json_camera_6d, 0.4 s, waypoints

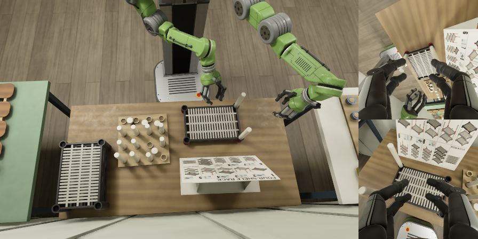R 171 -99 1122, 23 82 52, -93 35 -14, 36, tips 18 -26 146, 18 25 145, -18 24 146, -18 -23 146. L 449 -53 1025, -28 24 93, -31 89 -32, 52, tips 18 34 147, 18 -34 146, -18 -34 146, -18 34 146. Base. Camera 1266, 2 -33 -94
{"right": {"position": [0.171, -0.099, 1.122], "rotation": [0.299, 0.448, -0.843, -0.926, 0.348, -0.144], "gripper": 0.036, "thumb": [0.018, -0.026, 0.146], "index": [0.018, 0.025, 0.145], "middle": [-0.018, 0.024, 0.146], "ring": [-0.018, -0.023, 0.146]}, "left": {"position": [0.449, -0.053, 1.025], "rotation": [0.909, 0.378, 0.175, -0.310, 0.894, -0.324], "gripper": 0.052, "thumb": [0.018, 0.034, 0.147], "index": [0.018, -0.034, 0.146], "middle": [-0.018, -0.034, 0.146], "ring": [-0.018, 0.034, 0.146]}, "base": [0.000, 0.000, 0.000]}

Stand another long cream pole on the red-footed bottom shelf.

{"right": {"position": [0.037, -0.027, 1.095], "rotation": [0.063, 0.500, -0.864, -0.998, 0.046, -0.046], "gripper": 0.040, "thumb": [0.018, -0.028, 0.147], "index": [0.018, 0.028, 0.146], "middle": [-0.018, 0.028, 0.147], "ring": [-0.018, -0.028, 0.147]}, "left": {"position": [0.449, -0.053, 1.025], "rotation": [0.909, 0.378, 0.174, -0.310, 0.894, -0.324], "gripper": 0.052, "thumb": [0.018, 0.034, 0.147], "index": [0.018, -0.034, 0.147], "middle": [-0.018, -0.034, 0.147], "ring": [-0.018, 0.034, 0.147]}, "base": [0.000, 0.000, 0.000]}
